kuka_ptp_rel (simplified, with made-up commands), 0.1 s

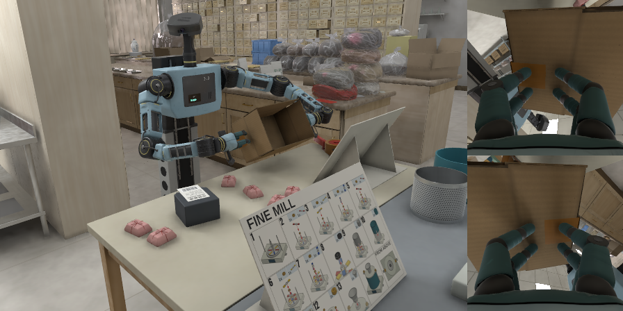R joints 18 20 -13 92 -74 84 -14, 454 -49 948, -10 99 -10, -86 -13 -50, 34, tips 19 -22 130, 19 28 131, -19 29 131, -19 -20 130. L joints 72 56 -96 58 -7 96 -55, 471 252 948, -21 -97 -11, 83 -23 50, 34, tips 19 22 130, 19 -28 131, -19 -29 131, -19 21 130. Torso joints 665. Base. Camera 1529 -1102 1396, -69 64 -33, 69 73 -3

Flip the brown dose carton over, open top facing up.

R: PTP_REL {A1 2.55, A2 0.08, A3 -1.60, A4 -1.74, A5 -2.45, A6 0.52, A7 -5.47}
R: GRIP(34.2)
L: PTP_REL {A1 0.55, A2 -2.33, A3 0.56, A4 -3.81, A5 -3.19, A6 0.94, A7 -6.08}
L: GRIP(34.2)
L: SET_index({index_x 0.0, index_y 1.0, index_z 0.3})
